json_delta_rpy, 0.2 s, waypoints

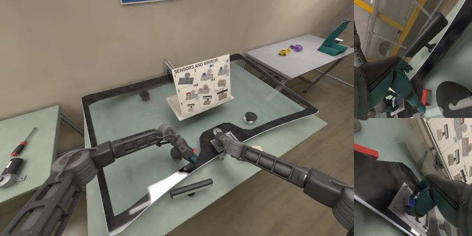R 600 -258 923, 18 -33 -93, 85 52 -2, 19, tips 14 23 124, 15 70 125, 6 44 68, -10 42 60. L 487 -43 975, 28 -33 -90, 76 65 0, 96, tips 15 12 123, 21 -106 124, 4 -106 125, -13 -107 122. Base. Camera 234 6 1655, 60 5 -80, 8 -100 0

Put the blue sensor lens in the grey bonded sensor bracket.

{"right": {"position": {"x": 0.2, "y": -0.1, "z": -4.5}, "rotation": {"roll": 0.0, "pitch": -0.1, "yaw": 0.0}, "grip": 0.03, "thumb": {"thumb_x": 0.1, "thumb_y": 5.2, "thumb_z": -0.9}, "index": {"index_x": 0.5, "index_y": -5.0, "index_z": -0.9}, "middle": {"middle_x": 0.0, "middle_y": 0.0, "middle_z": 0.1}, "ring": {"ring_x": 0.5, "ring_y": -0.4, "ring_z": -0.5}}, "base": {"forward": -0.2, "left": 0.2, "turn_left": 0.0}}
